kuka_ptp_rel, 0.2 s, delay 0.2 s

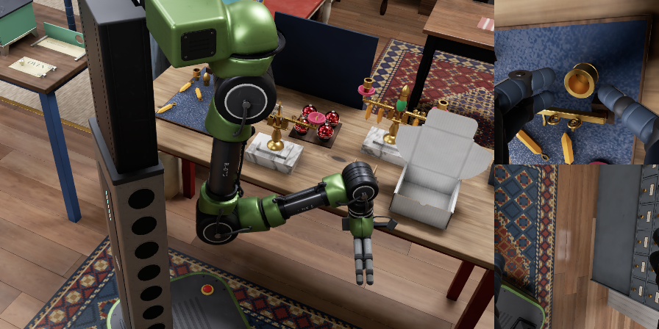R joints 20 -13 128 0 -103 100, 343 -411 160, -17 -61 -77, -51 -62 60, 126, tips 0 -75 146, 12 74 147, -12 74 147. L joints 45 36 53 22 -94 76, 503 640 79, -15 26 -95, 47 -83 -30, 38, tips 0 28 145, 12 -27 146, -12 -27 146. Torso joints 673. Base. Camera -312 -1025 1221, 34 67 -66, 91 -41 5

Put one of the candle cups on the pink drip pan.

L: PTP_REL {A1 0.01, A2 0.27, A3 -1.63, A4 0.00, A5 1.26, A6 -0.52}
L: GRIP(31.4)
L: SET_thumb({thumb_x 0.0, thumb_y -3.7, thumb_z 0.0})
L: SET_index({index_x 0.0, index_y 3.8, index_z -0.1})
L: SET_middle({middle_x 0.0, middle_y 3.7, middle_z -0.1})
